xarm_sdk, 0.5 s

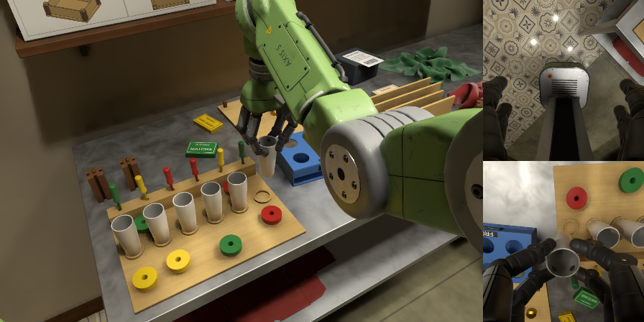R 365 -511 149, 1 0 -100, 66 75 0, 14, tips 19 -15 145, 18 15 145, -18 15 145, -18 -16 145. L 388 15 218, 0 0 -100, 0 -100 0, 126, tips 18 74 147, 18 -74 147, -18 -74 147, -18 74 147. Base. Camera 178 0 554, 34 -70 -63, -92 -39 -6
right.set_servo_cartesian([364.7, -510.7, 149.1, 179.9, 0.4, 138.9])
right.set_gripper_position(96)
right.move_thumb(19.2, -15.3, 145.1)
right.move_index(18.4, 15.0, 145.2)
right.move_middle(-18.4, 14.8, 145.0)
right.move_ring(-18.4, -15.7, 145.2)
left.set_servo_cartesian([388.4, 14.9, 218.3, -179.9, 0.2, 0.0])
left.set_gripper_position(850)
left.move_thumb(18.4, 74.0, 146.6)
left.move_index(18.4, -74.1, 146.5)
left.move_middle(-18.4, -74.1, 146.5)
left.move_ring(-18.4, 74.1, 146.5)
base.move(0.0, 0.0, 0.0)

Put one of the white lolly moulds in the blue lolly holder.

right.set_servo_cartesian([317.2, -619.1, 181.8, 180.1, 0.1, 135.5])
right.set_gripper_position(0)
right.move_thumb(18.8, -0.7, 138.3)
right.move_index(18.4, -7.0, 135.2)
right.move_middle(-18.4, -7.0, 134.2)
right.move_ring(-18.4, 8.1, 133.4)
left.set_servo_cartesian([388.4, 14.3, 218.3, -180.0, 0.1, 0.0])
base.move(0.1, 0.0, 0.0)
